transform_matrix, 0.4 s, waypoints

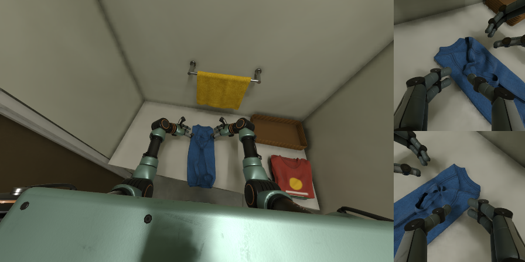R 585 -69 73, 30 56 -78, 82 -57 -9, 30, tips 0 -24 145, 12 23 147, -12 23 147. L 572 88 74, 37 -56 -74, -73 -67 15, 29, tips 0 24 145, 12 -22 146, -12 -23 146. Base. Head 5 57. Camera 124 6 790, 54 5 -84, 9 -100 0
right matrix: 0.491 0.819 0.297 0.585 0.609 -0.566 0.555 -0.069 0.623 -0.092 -0.777 0.073; gripper: 0.030; thumb: 0.000 -0.024 0.145; index: 0.012 0.023 0.147; middle: -0.012 0.023 0.147
left matrix: 0.582 -0.726 0.365 0.572 -0.484 -0.670 -0.562 0.088 0.653 0.151 -0.742 0.074; gripper: 0.029; thumb: 0.000 0.024 0.145; index: 0.012 -0.022 0.146; middle: -0.012 -0.023 0.146
base: 0.000 0.000 0.000
head: 0.087 0.995

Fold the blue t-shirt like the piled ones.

right matrix: 0.320 0.870 0.375 0.607 0.644 -0.490 0.587 -0.056 0.695 0.054 -0.717 0.061
left matrix: 0.378 -0.821 0.428 0.628 -0.606 -0.569 -0.556 0.074 0.700 -0.049 -0.713 0.059; index: 0.012 -0.023 0.147
